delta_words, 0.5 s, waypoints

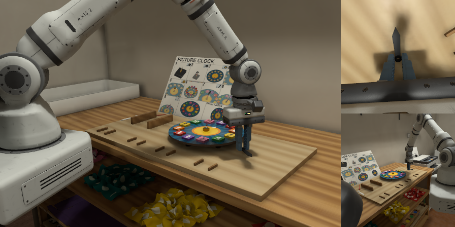R 206 344 850, 1 100 1, -97 1 -26, 13. Base. Camera 1201, -1 27 96, 100 3 0

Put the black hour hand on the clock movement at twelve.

R left 25 up 55 away 51 ccw 34 close 6 B500500499
